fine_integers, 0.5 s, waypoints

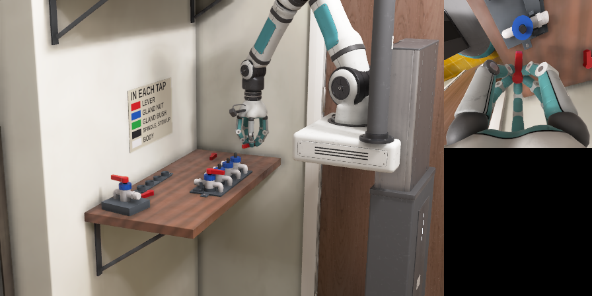R 464 -176 100, 0 0 -100, 32 -95 0, 21, tips 0 -21 146, 19 -4 147, 10 13 146, -11 15 146, -16 -6 146. Base. Camera -485 1873 666, 45 -86 -25, -89 -46 0
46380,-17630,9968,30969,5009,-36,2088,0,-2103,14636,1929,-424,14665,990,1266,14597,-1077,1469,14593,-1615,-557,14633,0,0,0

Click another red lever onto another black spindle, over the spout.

47680,-14686,10824,25788,17841,-44,682,0,-1218,14178,529,-524,14065,190,466,13997,-463,565,14076,-503,8,14020,-6,8,4
